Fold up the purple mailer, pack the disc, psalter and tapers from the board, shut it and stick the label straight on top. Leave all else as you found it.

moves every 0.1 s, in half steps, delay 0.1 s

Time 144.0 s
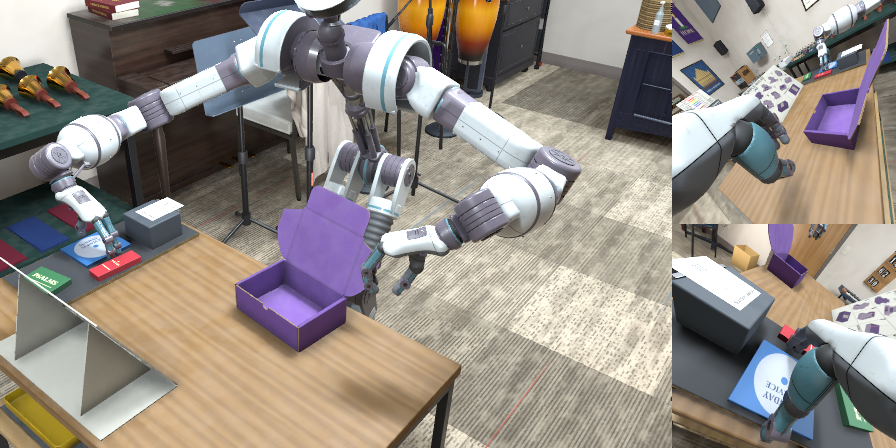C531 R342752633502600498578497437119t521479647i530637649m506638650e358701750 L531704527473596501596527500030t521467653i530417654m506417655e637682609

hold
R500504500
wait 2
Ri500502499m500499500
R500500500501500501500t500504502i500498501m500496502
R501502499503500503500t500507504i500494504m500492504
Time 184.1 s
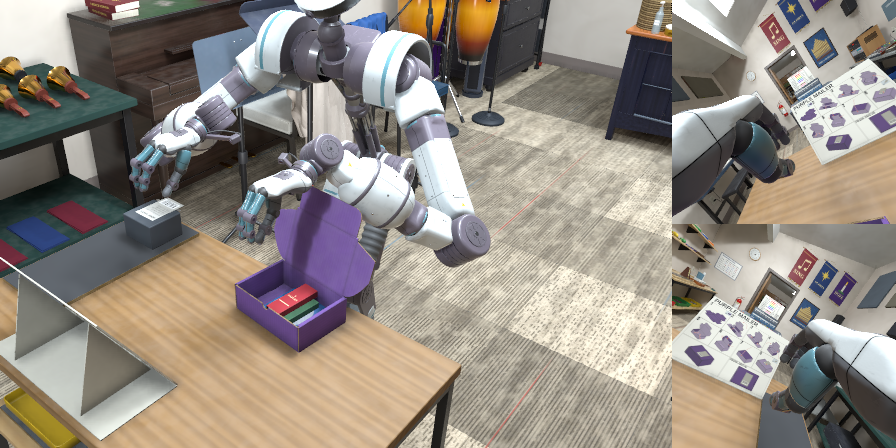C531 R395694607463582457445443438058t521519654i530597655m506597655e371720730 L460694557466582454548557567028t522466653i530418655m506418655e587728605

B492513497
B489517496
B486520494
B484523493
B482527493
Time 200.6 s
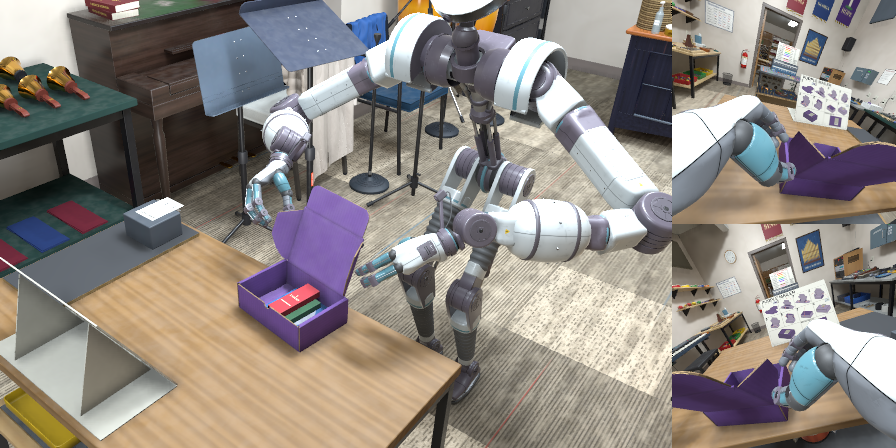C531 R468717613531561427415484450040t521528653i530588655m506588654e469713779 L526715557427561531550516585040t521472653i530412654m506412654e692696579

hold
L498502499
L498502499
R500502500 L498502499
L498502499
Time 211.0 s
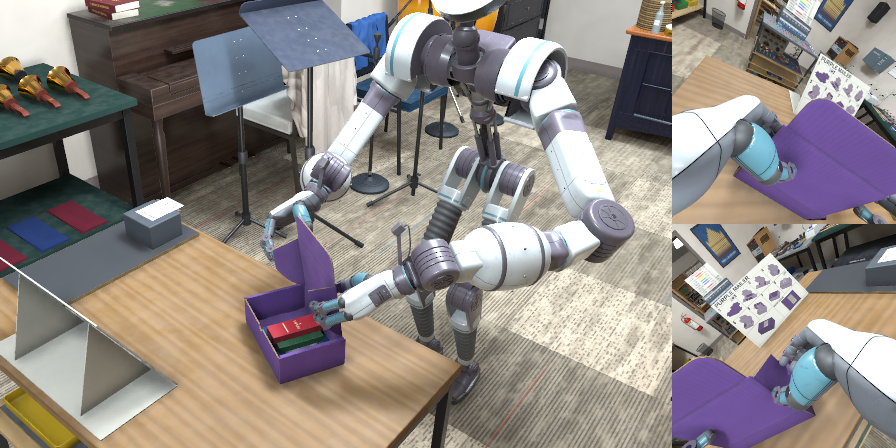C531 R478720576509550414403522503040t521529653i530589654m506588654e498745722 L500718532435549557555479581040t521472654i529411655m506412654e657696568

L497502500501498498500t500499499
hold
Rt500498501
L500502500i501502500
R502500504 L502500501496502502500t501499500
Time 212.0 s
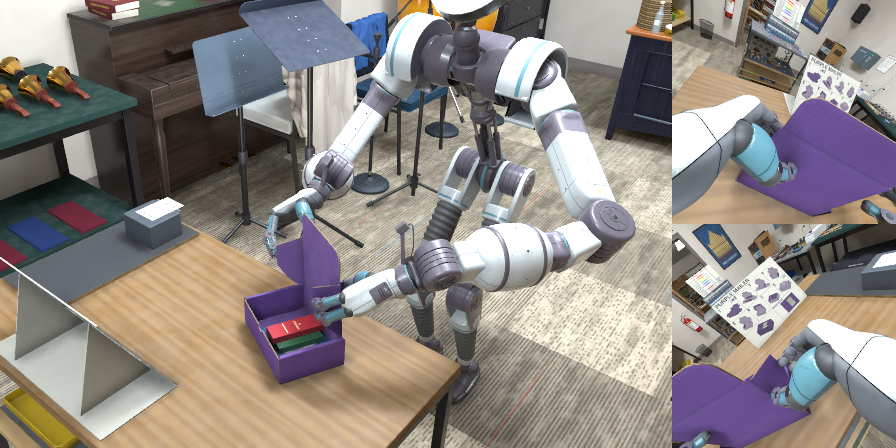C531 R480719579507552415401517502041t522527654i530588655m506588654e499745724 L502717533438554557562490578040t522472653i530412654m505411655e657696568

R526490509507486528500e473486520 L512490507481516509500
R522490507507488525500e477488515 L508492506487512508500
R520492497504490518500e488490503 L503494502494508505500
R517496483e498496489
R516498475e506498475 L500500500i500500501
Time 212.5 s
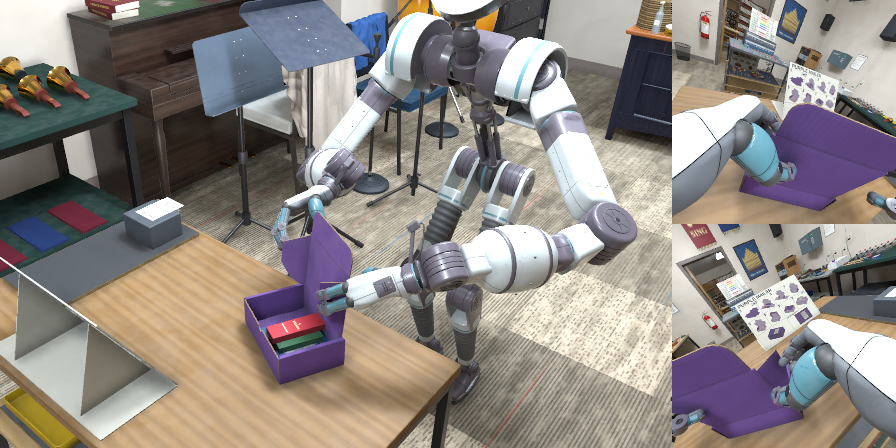C531 R486717580504557418400496492040t522527654i530588655m506588654e493742727 L504715534440557556570504571040t521472653i530412654m505411655e659698569

R515502469i500500499e510500470 L500502500500500500500
R514502471i500500499e510500470 Lt500500501
R514500471500500500500e509500472 Lt500500501
R511500478 Lt501500500
R504500488 Lt500500499
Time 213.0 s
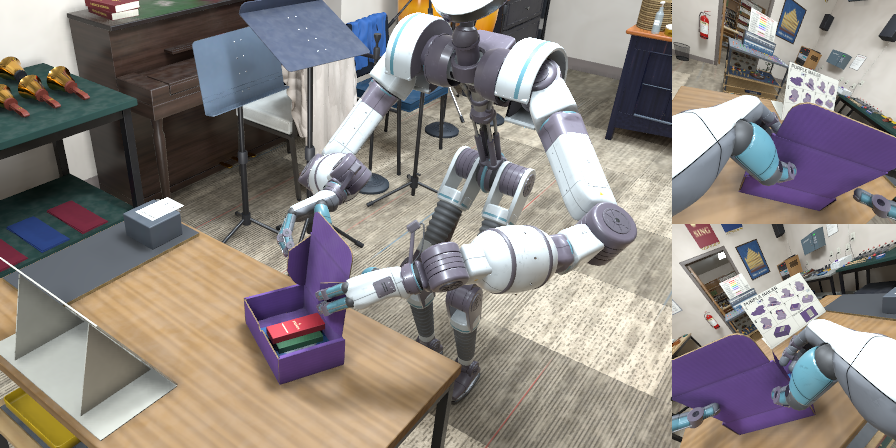C531 R489717573504557418400496492041t522527654i530589654m506588654e496742720 L504715534440557556570504571041t521472654i530412655m505411655e659699569

hold
hold
Ri500499501 Li500501499
R498500496
R487502490500502497500
R478504486499504494500 L496502499504498498500
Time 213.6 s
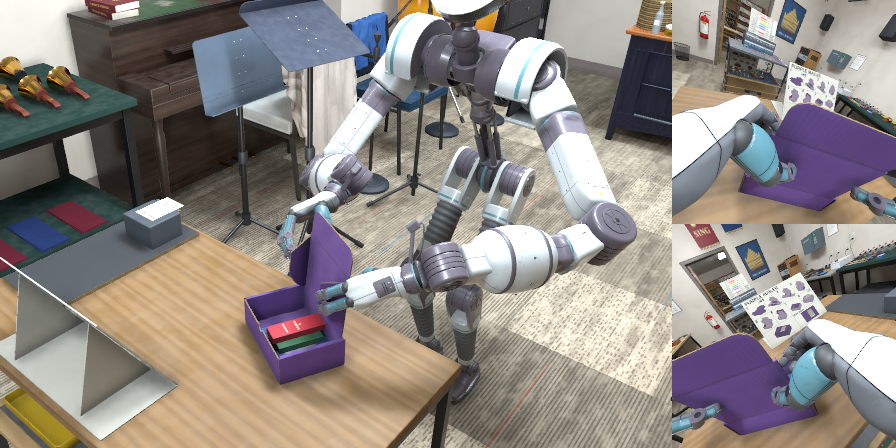C531 R489717571504557418400497493040t522527654i530588655m506588654e496742718 L504715534440557556570504571041t521472653i530412654m505411655e659699569

R472506487497508488500 L485504494512492494500e488488493
R470508487494514481500 L477508488519488491500e476484489
R466512485492518474500 L469512485524484488500
R465516484491518471500 L466518482528480486500
R466520485493518470500t500502499e525508476 L465518484528480486500
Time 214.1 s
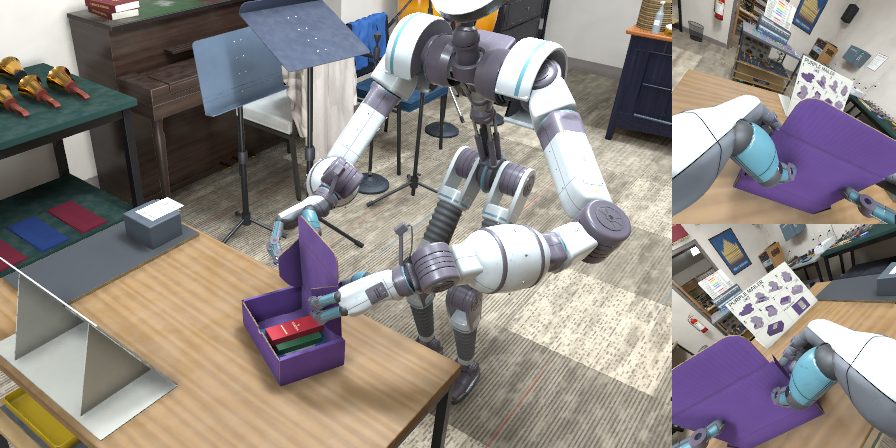C531 R482719568504552415401513503042t522526654i530589655m506588654e500743714 L499717532439552559563488576041t521473653i530412654m505411655e655696568

R471518486493516472500i500499499e517502480 L471516486525482486500t500499501
R478514489493514480500e505496486 L477514491520488490500
R486508492497508488500t499503500e495494494 L485508494512492494500i500501501
Re494496498
R498500499
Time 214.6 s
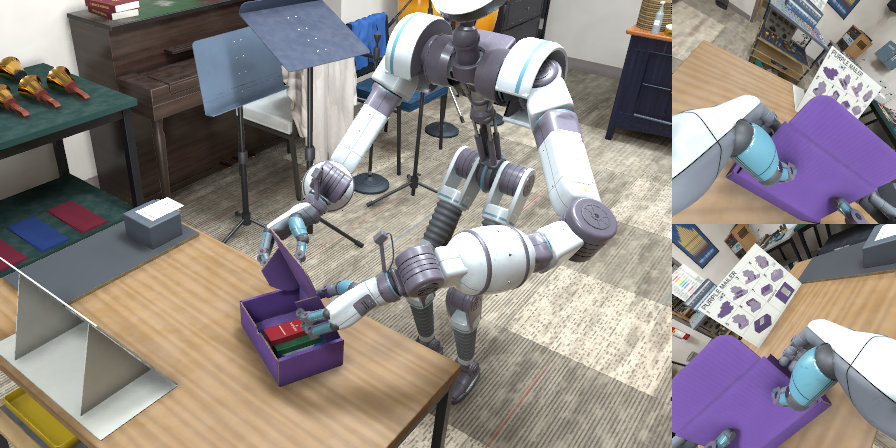C531 R476722565504547412406532512041t522527653i530589654m506588654e503744710 L493720529436547561553468579042t521473654i530411655m505411655e646694567

R502500501500500500500
Ri500498500 Lt501498499
L494504498503496500500i500501499
L483510490508488496500
R492504494500500497500 L477516483512482494500
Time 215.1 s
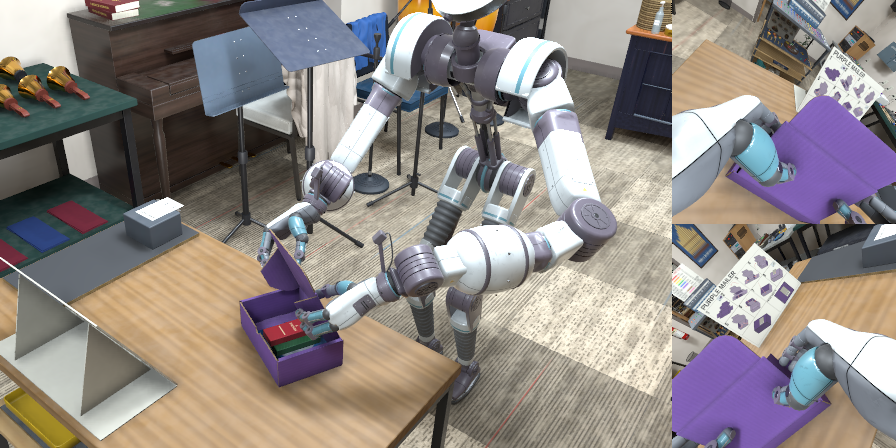C531 R476722565504547412406532513040t521528653i530589655m506588654e503743710 L493721529435546560551467580042t521473653i530412655m505411655e646694567

R476510485497498490500t500499500i500497499 L482520477515478493500
R467516483496504485500e490492493 L494520471512474494500t500497500
R470520490496516485500e488490493 L506514465505470496500
R479516502497528490500i500499500e496492489 L514508461500468500500i500502500
R487510508498534496500e515500479 L516506462497468500500t499496499
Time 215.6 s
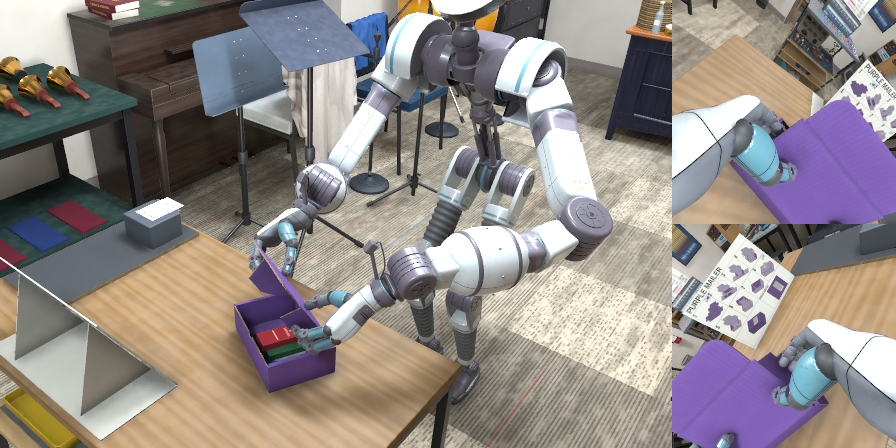C531 R469725563502544410411541518040t521527653i530586654m506588654e501742709 L490724521425544549531457585042t522473653i530412654m505411655e643694566

R485512507500536500500i500501501e527506473 L506512465496472502500
R477526501502532507500t501501500i500502501e527506473 L487530470490480503500i500499500
R469540495503524512500e517504483 L474546478486486505500
R469550492504514515500e506502495 L472548484486494505500
R474550491504506515500e500502503 L478546489486500505500t499499500
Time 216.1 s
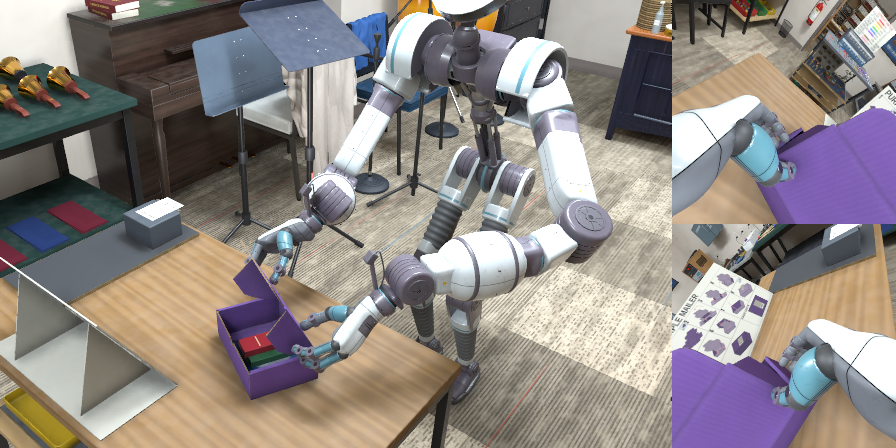C531 R462733564476544413416536541041t522527653i530588655m506588654e506743704 L488732512416544531516465592039t522471653i530412655m506413654e643697568

R482542491503500512500e497502508 L485540494488502503500m500499500
R488534493503498510500 L491544496492502501500
R490522493t499502500 L492540497m499493503
Rt496503500 Lt498497500m498490504
R492512494503500500500 Lm498488505
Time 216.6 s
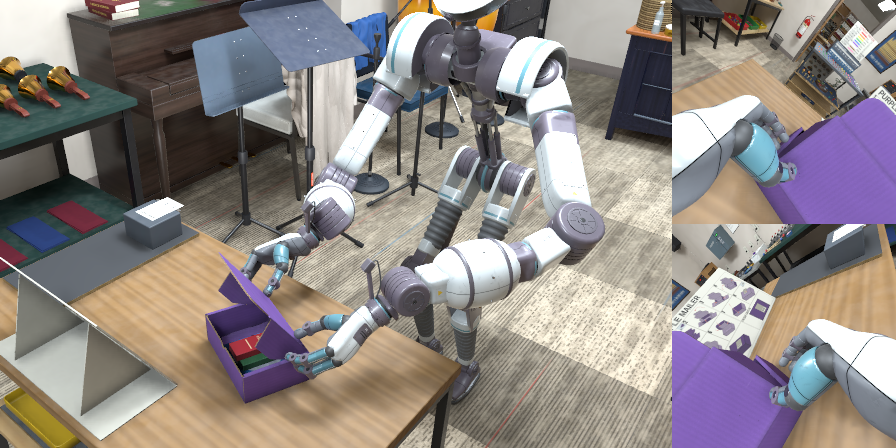C531 R460738563474543414413529541042t525526654i530588655m506588654e506743705 L486734511414543529518473595037t522473653i530412655m507420651e641699569

Rt494504499 Lt498497500m498486505
Lm497484506
R495504494t493505499 Lm497483506
R495488494t493505499 Lm496481507
R490468490501500498500t494505499 Lt497498499m496480507
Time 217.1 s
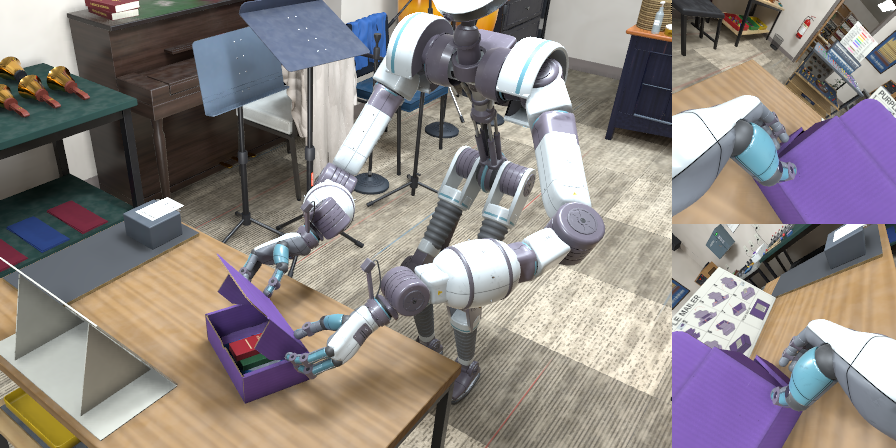C531 R460737563474543414413529541041t521527653i530588655m506588654e505743705 L486733511414543528518473595036t522472654i530412655m507420651e641699569

R480450483499498494500t498504499e481476479 Lm495478507
R473440475498494489500t502500500e473468473 Lm495476507
R467438471500494487500t504498501e472464467 Lt498497500m495475508
R465438469498494486500t504497501e475464464 Lt499497500m495473508
R465438469498494486500e476462465 Lm495472508
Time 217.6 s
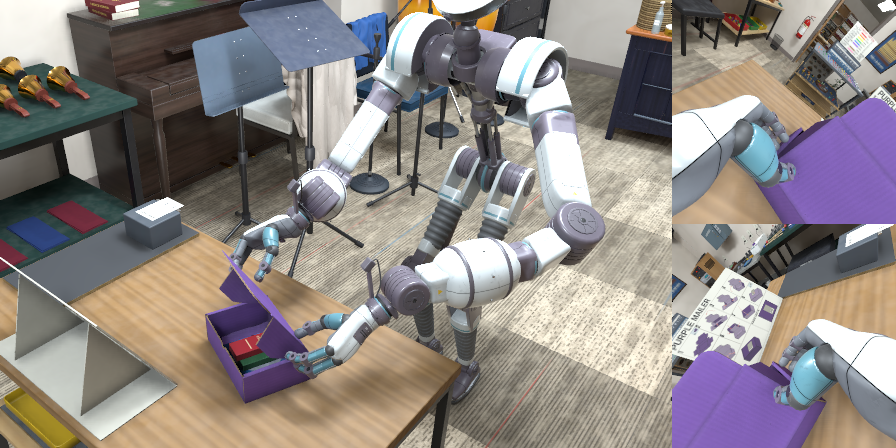C531 R455723559480544412414536538039t520529653i530588655m506588654e501737700 L486733511414543528518473595037t520473653i530412655m506419652e641699569

R464452471498494489500 Lm495470507
R467480473 Lm495469507
R468506476500498497500 Lm495468506
R469520477 Lt500497499m495467506
R470524480 Lm495466506
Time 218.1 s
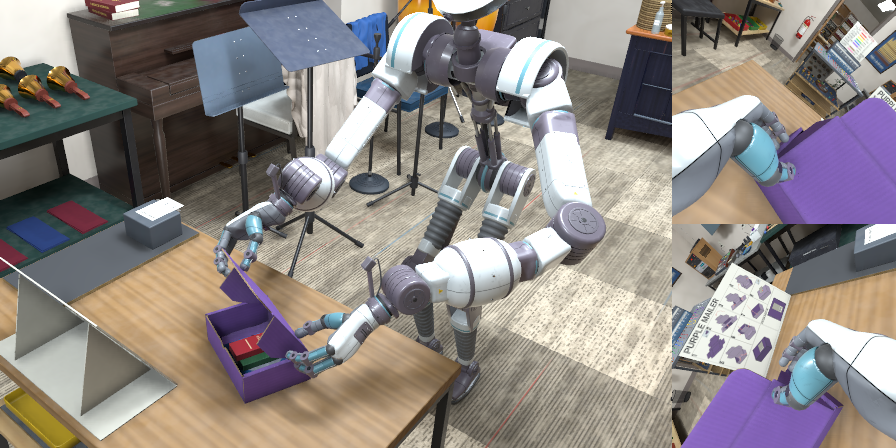C531 R448714553486543411416542534040t521528653i530588655m506588654e497730693 L486733511414543528518473595037t520472653i530412655m506418653e641699569

R470534480 Lm495465506
R470540480e497494498 Lt501502500m495464506
R474544481502504501500e498496496 Lt501503501m495463506
R476544482502506504500 Lm495462506
R480544483504506505500 Lm496462505
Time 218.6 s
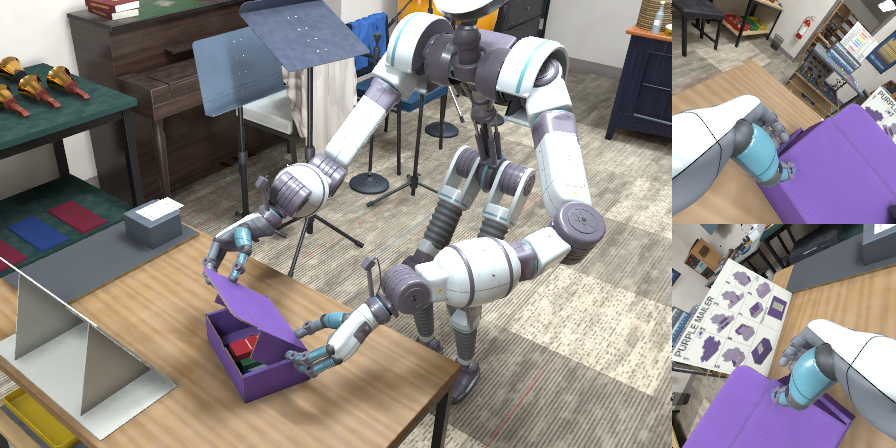C531 R442721550484543411416541535041t522527654i530588655m506588654e496729692 L486733511414543528518473595037t521472653i530412655m506417653e641699569

R483536485504504505500t498502499 Lm496461505
Lm496460505
R495514494 Lm500497500
Lm503523498
Rt498501500 Lm503526497
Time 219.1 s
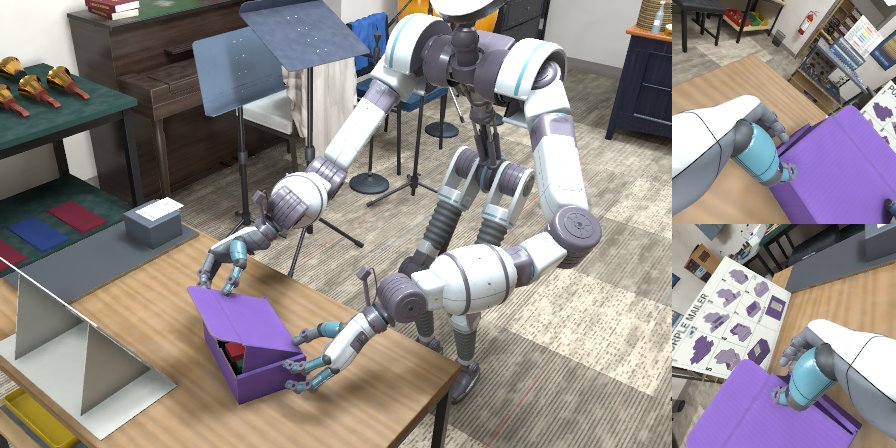C531 R439727548481544412416539537040t522528653i530588655m506588654e497729691 L485738510415544529518471594055t522474654i530412655m503386658e640700569

Lm502519497
Lm501510498
R500508497
hold
Rt499500500
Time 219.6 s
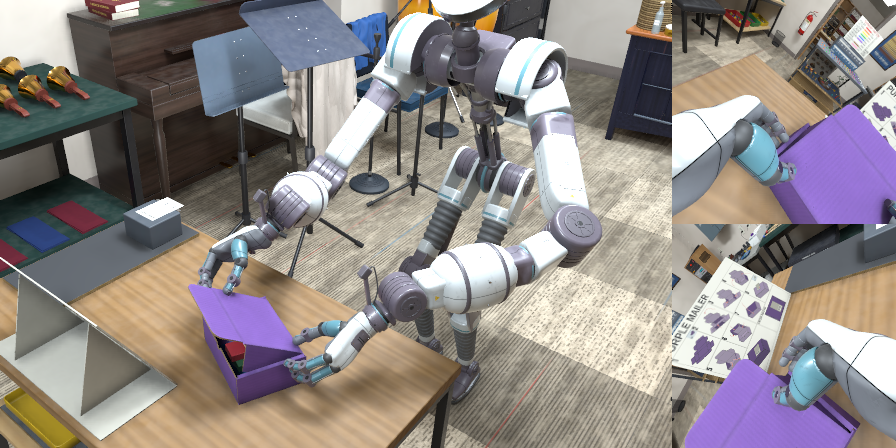C531 R439726548481544412416539537039t521529653i530588655m506588654e498729691 L485738511415544529518471594041t522472653i530412655m506411655e640700569

hold
hold
R492522497501506506500 L504490488
R486540495501512508500t499499500 L507478473
R485550494503510510500 L509480454
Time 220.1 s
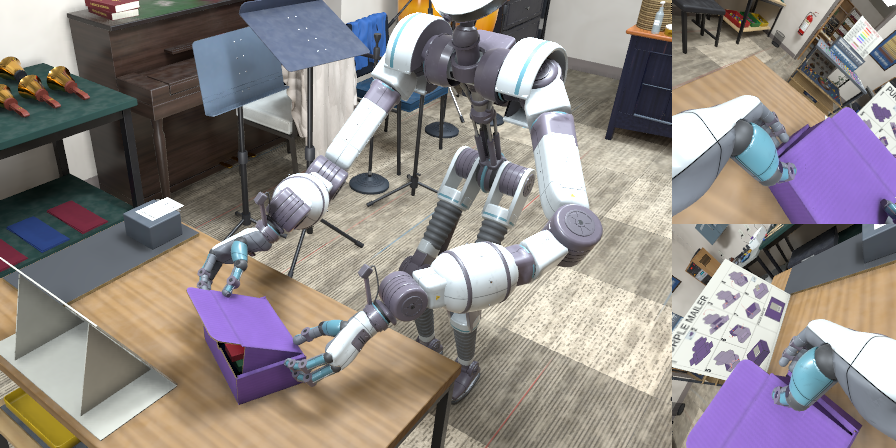C531 R438729548478544413416536540040t522528653i530588655m506588654e498730691 L486736509415544529518472594041t522472653i530412655m506411655e640700569

R488546493503504510500e504502498 L508494446e484478491
R486544495503500510500e499502504 L506502442
R490538497503498510500t498501500e499502504 L502504444498502499500
R494524498e500502503 L488514452493504492500
R500506500 L477524461487506488500
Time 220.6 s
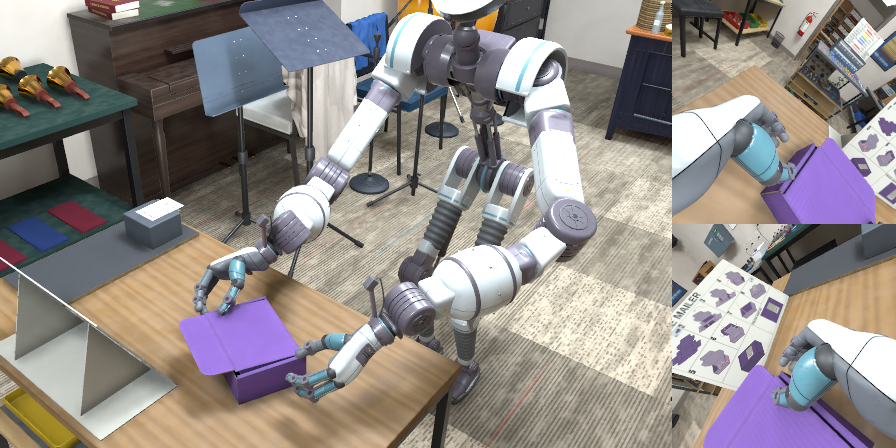C531 R435739547473544414414529542042t521526653i530588655m506588654e500731690 L487735496416545530519472594041t522472653i530412655m506411655e635695567

R509474504498504493500t499503500 L463532470483506485500
R520446510497506488500 L460536473482506484500
R530430513496500485500e497496498 L458534476480506483500
R533434522496494485500e490500510 L461532481481506481500
R524446542497492488500e485508531 L467522501487504488500
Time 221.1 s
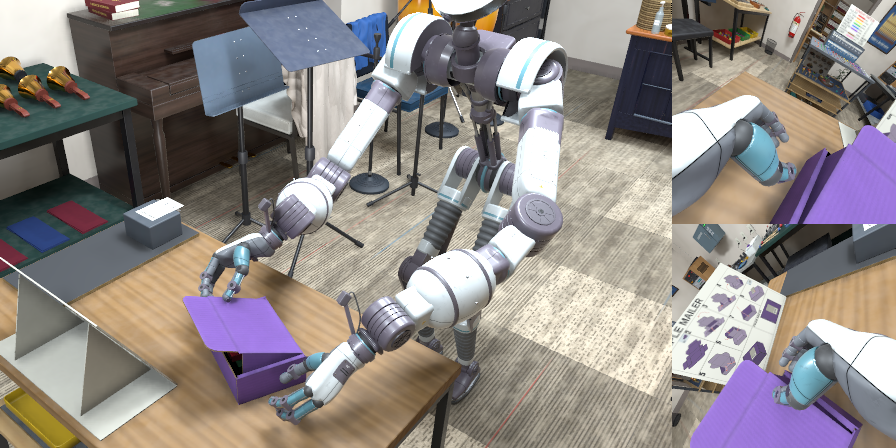C531 R440729549475544413417537542039t520529653i530588655m506588654e500731690 L478744488425560528522483596040t522472653i530412655m506411655e616693569

R509460562499492492500t501499500e480516550 L475512514493502492500
R491486576501488498500e471522573 L488506513
R483508574504482505500e467522585 L495500506
R484526548509474512500e466512579
R494534515510468517500e467500558
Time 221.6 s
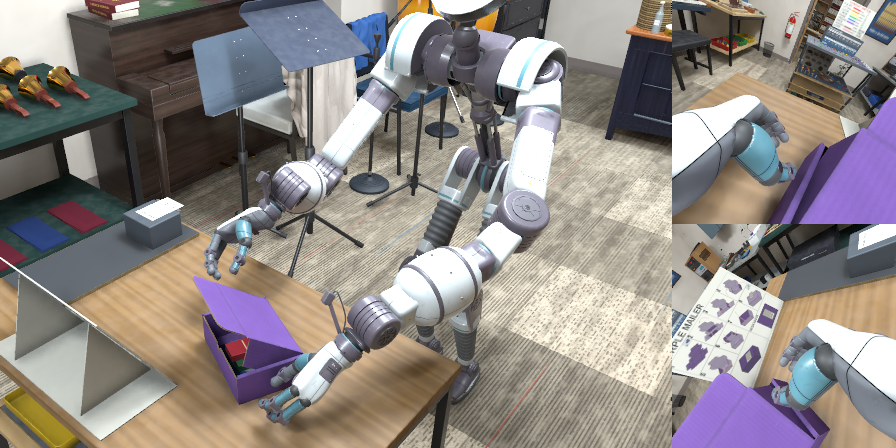C531 R441724565486545412414538533040t521528653i530588655m506589654e494735704 L474746490428564526523487596040t522472653i530412655m506411655e609692571

R500538497510466517500e468494546
R501540496510466517500
R500536497510466517500
R500536497510464517500
R500536497510464517500
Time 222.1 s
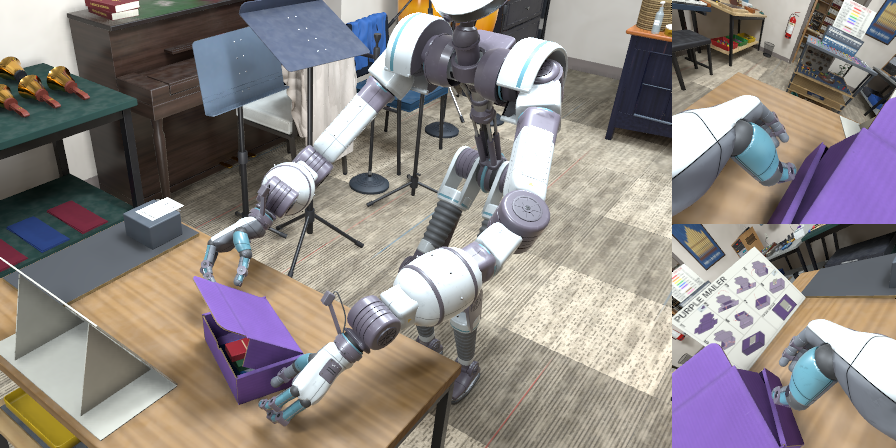C531 R441734565504553415403521508040t521528653i530588655m506588654e487733716 L474746490428564526523487596040t522472653i530412655m506411655e610692571

R500536497510466517500e465474531
R501536496510466517500e463470527
R499534494509466519500
R501538496510466517500
R502534494510468517500
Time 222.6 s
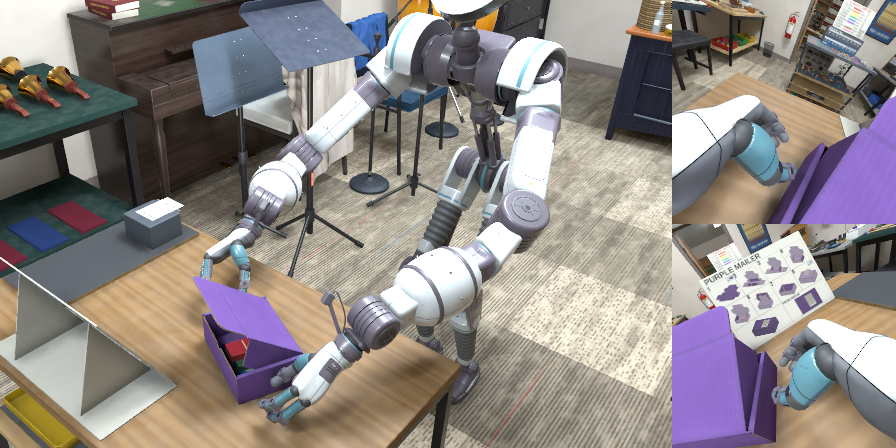C531 R442743564520562424402506479040t521528653i530588655m506588654e478727723 L474746490428564526523486596040t522472653i530412655m506411655e609692571

R506520482506476512500
R512512474504488505500
R511504478502496501500
hold
R500500500
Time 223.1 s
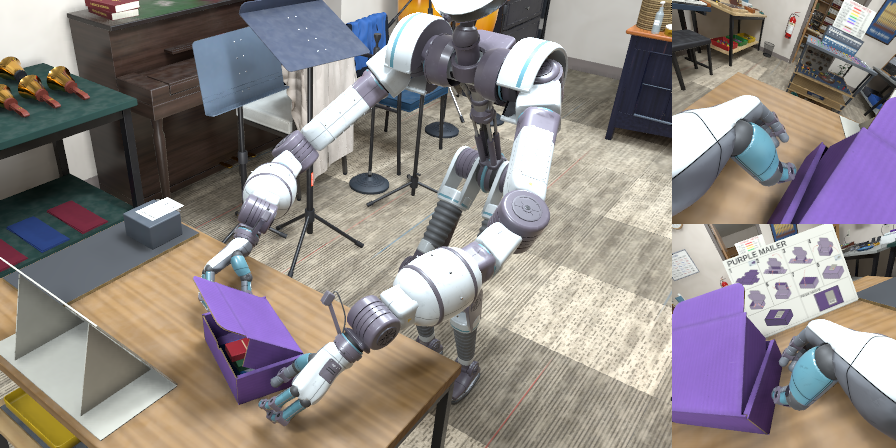C531 R444748560525567430406500466040t521528653i530588655m506588654e475723721 L474747490428564526523486596040t522472653i530412655m506411655e609692571

hold
hold
hold
R501498498
hold
R500498500
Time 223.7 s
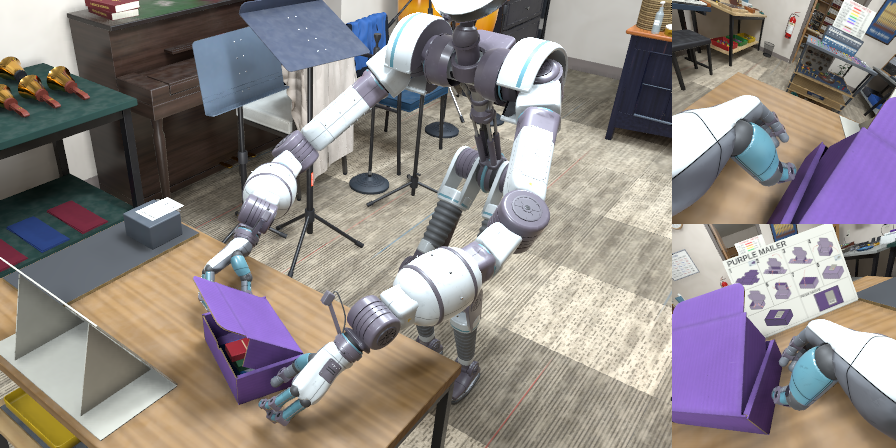C531 R444748560525567430406500466040t521528653i530588655m506588654e475723721 L474746490428564526523486596040t522472653i530412655m506411655e609692571

hold
hold
R503500492 L495500506
R508500486 L493500512
R510500483 L491500516
R509500484 L492500514
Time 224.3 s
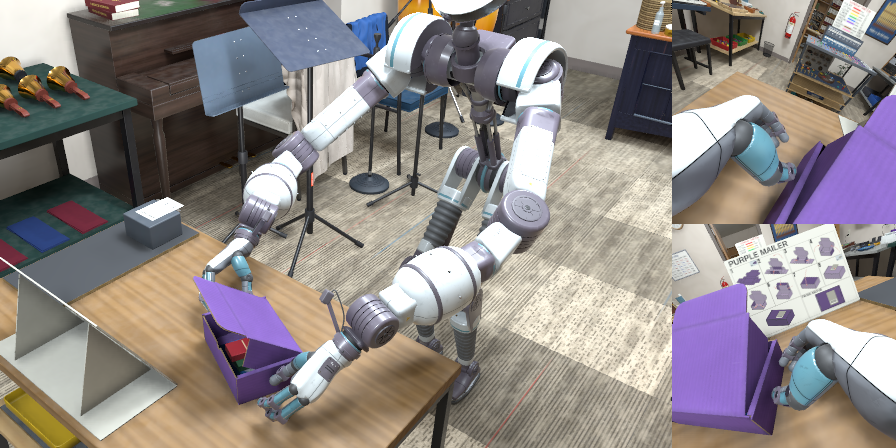C531 R445747559526567430406500466040t521528653i530588655m506588654e476723719 L473746491428564526523486596040t522472653i530412655m506411655e610692571

L495500514
R505502496 L498502513t501505501
R506502502500498500500t503499500e494496505 L503504517500498500500t501508501
R507502508500496500500t504499500 L509504522500496500500t501510501
R506500512500494500500 L513504530500494500500t501513502e543502489
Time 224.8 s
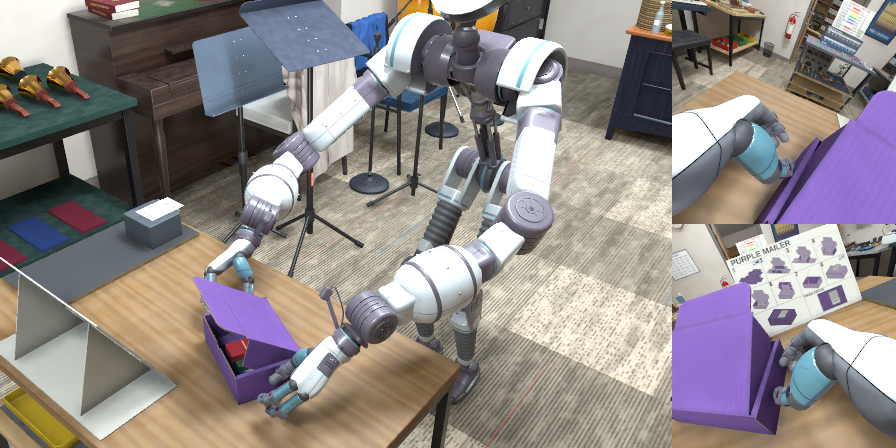C531 R446747558526567431406500465039t519529653i529589655m506588654e475723719 L473746494428564526522487597033t521464652i530412655m506411655e613693570

R507500518498492499500t504498501 L517502535500494500500t501514502
R509500519498490499500t505498501 L519502539500492500500t501515502
R507500520500490500500i501500499 L521504543500492500500t501515502
R509500522500490500500 L522504548502490501500t501515502
R511500523498490499500t506498501 L525504551502490501500t502516502
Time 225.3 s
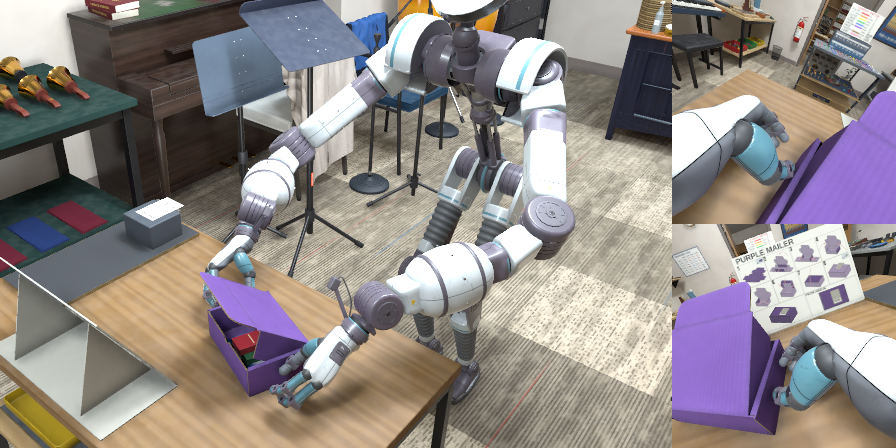C531 R447747563531567433409500459040t520528653i530588655m506588654e472721725 L479746501427565520516487598036t521467652i530412655m506411655e625695568

R512500524498488499500 L525504553500490500500t501517502
R511500526500488500500 L526504556500490500500e547522507
R511500526500488500500t507499501i500500501 L524504558500488500500t501517501e544522510
R512500524498488499500t507499500 L523502559500488500500t501517501e542524511
R515502523498488499500 L525504561502490501500e538526513
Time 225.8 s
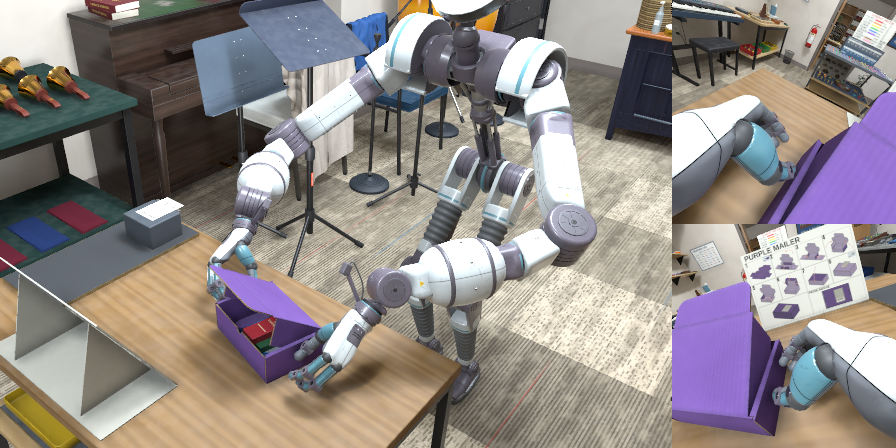C531 R449747571537568436414500449041t520527653i530588654m506588654e468717734 L488746512425565513505487599038t521470653i530412655m506411655e638700569

R515502523498488499500t508499500 L523504559502490501500t502517501e535526513
R515500521498490499500 L523502557499490502500e530522513
R515500521498490499500 L520502557499490502500t503517501e526522512
R515498521500490500500t508500501 L518500556502490501500e522520511
R514500518500490500500 L516502552502490501500e517518510
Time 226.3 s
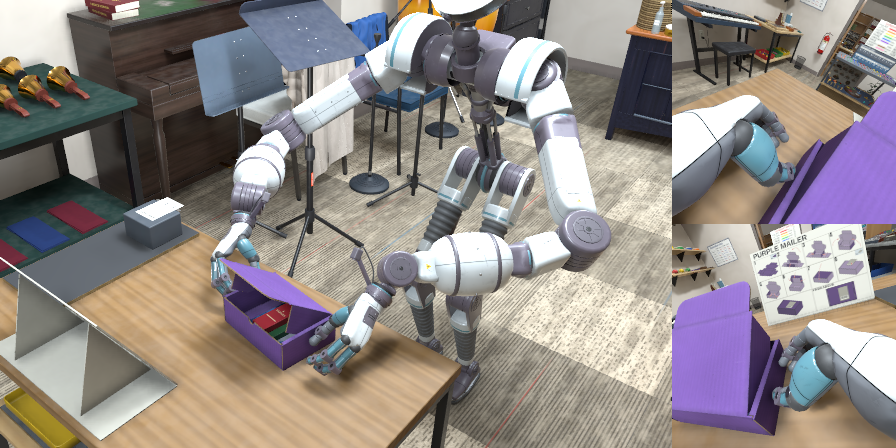C531 R451747579544567440419500441041t520527653i530588655m506588654e464713742 L496746524424564504495488599040t520471653i530412655m506411655e649706572

R515500513500490497500i500501500 L516502546500492500500t504517502
R514500511500492497500 L511500543500492500500
R514500508498494499500t509500500e493490510 L507500538502494501500t505517502
R512500507498496499500 L503502532502496501500
R512500501 L500502527
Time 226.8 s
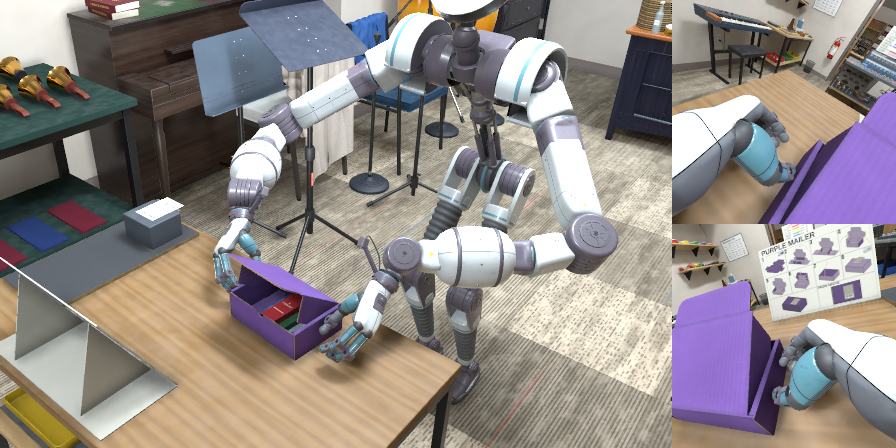C531 R452747585548568444424500435040t520528653i530588655m506588654e461709747 L502746533423564499487487598040t520472653i530412655m506411655e654709574

R511500498500498497500 L497502520502498501500
Lt505517501
Rt510500500 L492500511
Rt510500501
L491500508500500500500
Lt505518501
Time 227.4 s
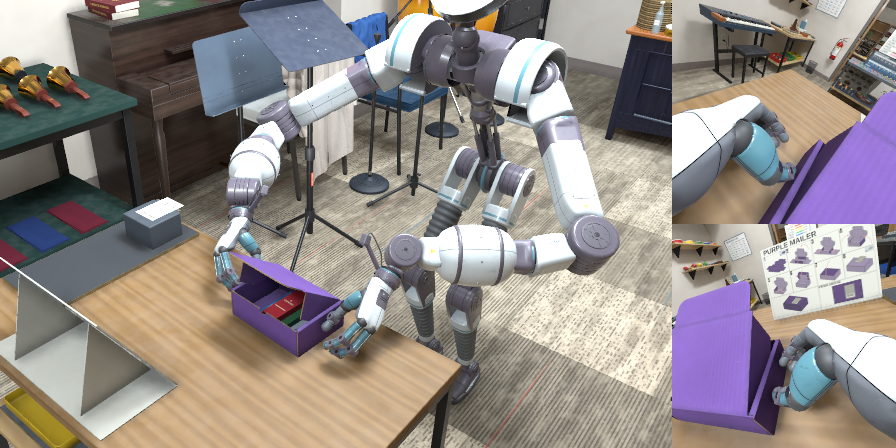C531 R453747586550567445426500433040t520528653i530588655m506588654e461708748 L503746535423564497486487598040t521472653i530412655m506411655e655710575

R509498494t511497500i500502500m500502500 L494498508
R495486506t511493500i500506500m500505500 L512494504
R481466516499500502500t511488500i500511500m500508500 L535490503500502503500
R474438515504502508500t509486500i500512500m500510500 L555490526501506506500t504514500e568484503
R474418505510502517500t503484499i500510500m500511500 L568494553500510510500t502505500e587484510
R478402493513502522500t494490500i500509500m500511500 L573498569500512513500t497490499e597486517
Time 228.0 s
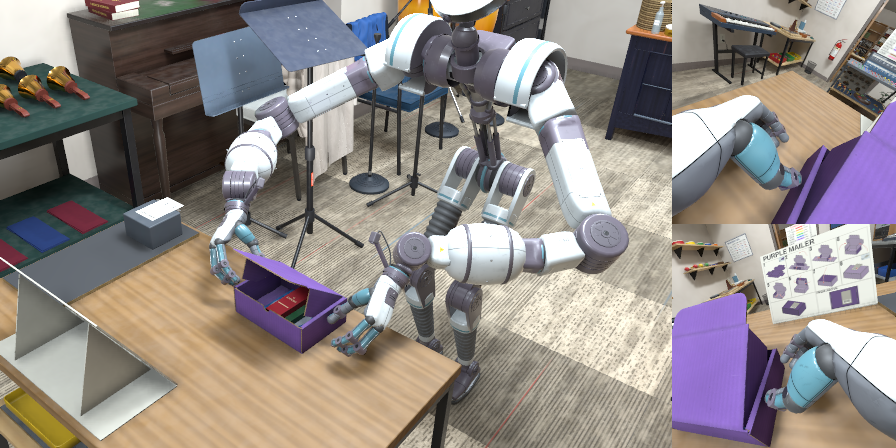C531 R449741589548569446426499433061t531517654i530598655m506597654e459705750 L509745537422563499488487598056t526487654i530412655m506411655e663708575

R480398487515500526500t491493500i500510500m500511500 L571502575500512513500t496485499e595488523
R480396483517500527500t492495500i500509500m500510500 L561502582500514513500t496486499e585490526
R480394480517500527500 L545502588500514513500e568496526
R485398477519502529500t498498500 L506506589499512512500e526518522
R493404470517502530500 L466508587498508509500e481540516
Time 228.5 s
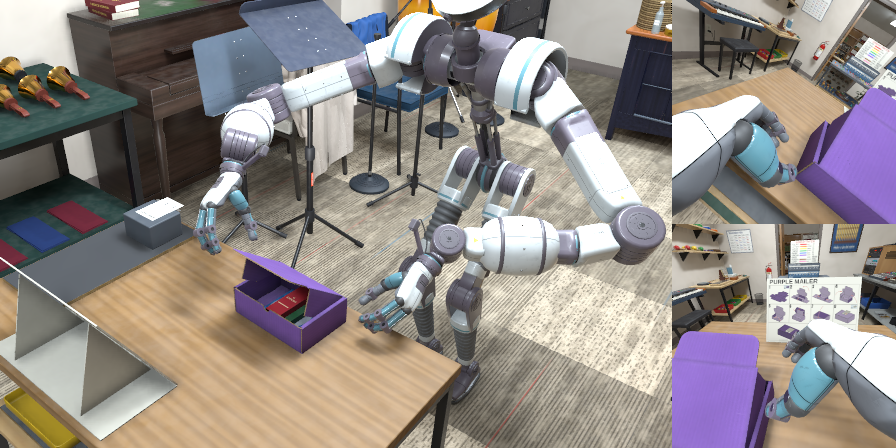C531 R442713585528586457427490433089t522503653i530613655m506613654e452687739 L526744560416553508501487599042t522473653i530412655m506411655e686707582

R511424451517500530500 L438510581501506506500
R534450431519500529500 L427512575502506504500
R555472416517500527500e513466388 L424512573500504503500e425558517
R568488411515502526500e523472385 L425510571499504504500e423554517
R570496412515502526500e531476384 L424506573499504504500e422552522
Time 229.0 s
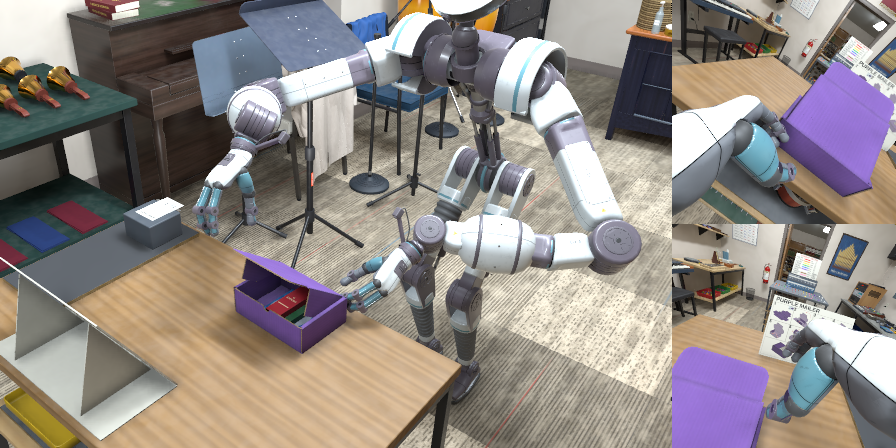C531 R447699572507595469429483431090t521503653i530613655m506613654e452678720 L511746579414550511506487599041t521473653i530412655m506411655e673719585

R570500412514500525500e538478384 L427508573500504503500e424550526
R566502414512500524500e544478390 L433506557500502503500e431540523
R560510422511500523500e545482402 L444506538500502503500e443528517
R540524450507500515500 L459504512e461514506
R517534480502500507500 L473502493e476502499
